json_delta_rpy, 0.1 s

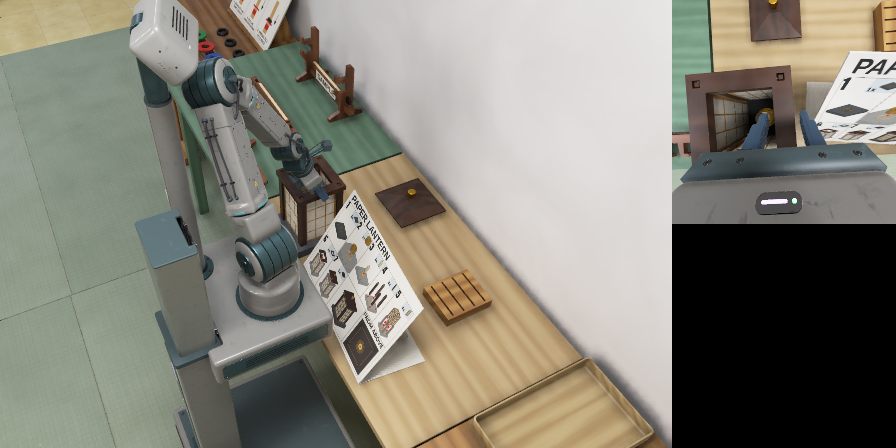R 326 265 227, 43 1 -90, 3 -100 0, 44. Base. Camera -248 -878 1498, 32 59 -74, 89 -46 2

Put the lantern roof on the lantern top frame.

{"arm": {"position": {"x": -0.4, "y": -0.6, "z": 4.2}}}
